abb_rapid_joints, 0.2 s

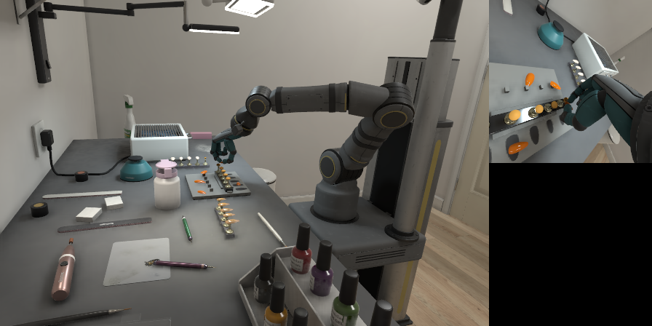R joints 79 -43 62 122 20 49 30, 412 -51 797, 1 0 -100, 60 -80 1, 0, tips 14 30 91, 15 47 92, 5 37 57. Torso joints 269. Base. Camera 611 813 1093, -28 -91 -31, -96 28 4
MoveAbsJ [79.4,-43.0,61.6,122.3,19.6,49.3,30.0], vmax, fine, tool0;
g_MoveTo 0.0;
Set_thumb [14.4,29.8,90.5];
Set_index [15.4,47.2,91.7];
Set_middle [5.5,36.7,57.1];
Set_torso [269.4];
Set_base [0.0,0.0,0.0];

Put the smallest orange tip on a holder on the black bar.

MoveAbsJ [80.0,-43.4,62.1,122.0,19.6,49.8,31.0], vmax, fine, tool0;
Set_thumb [14.6,31.7,89.8];
Set_index [15.5,45.4,90.9];
Set_middle [5.4,36.7,57.5];
Set_base [0.1,-0.1,0.0];
